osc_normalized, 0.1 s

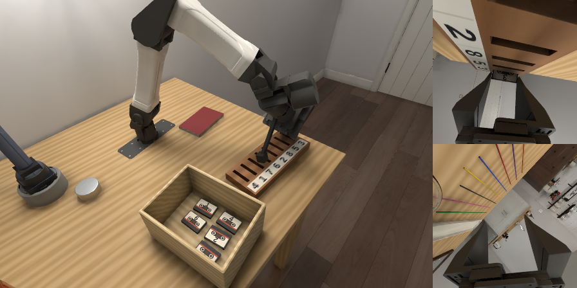R 280 -299 116, 86 8 -50, 24 80 55, 75. L 445 511 41, 12 71 -70, -99 17 0, 51. Camera 613 -20 493, -47 57 -67, 80 59 -6

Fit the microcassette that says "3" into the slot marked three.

[0.000, 0.000, 0.000, 0.000, 0.000, 0.000, -1.00, 0.000, 0.000, 0.000, 0.000, 0.000, 0.000, -0.99]
